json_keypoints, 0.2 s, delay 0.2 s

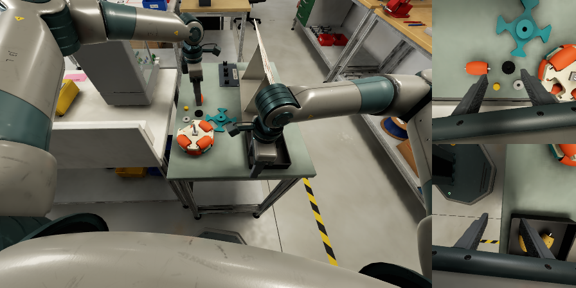R 396 -73 88, 0 0 -100, 100 10 0, 69. L 684 174 97, -1 0 -100, -94 -33 1, 72. Base. Head 8 56. Camera 127 11 589, 55 8 -83, 15 -99 0
{"right": {"points": [396.2, -72.7, 207.8, 352.0, -77.0, 87.8, 440.5, -68.5, 87.8]}, "left": {"points": [685.3, 174.5, 216.6, 640.2, 158.9, 97.2, 727.3, 189.2, 96.0]}, "base": [0.0, 0.0, 0.000], "head": [0.147, 0.978]}

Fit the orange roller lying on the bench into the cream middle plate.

{"right": {"points": [396.5, -72.7, 207.7, 352.1, -76.8, 87.7, 440.7, -68.3, 87.7]}, "left": {"points": [751.6, 188.6, 183.8, 706.7, 181.0, 63.6, 797.6, 196.0, 64.0]}, "base": [0.0, 0.1, 0.000]}
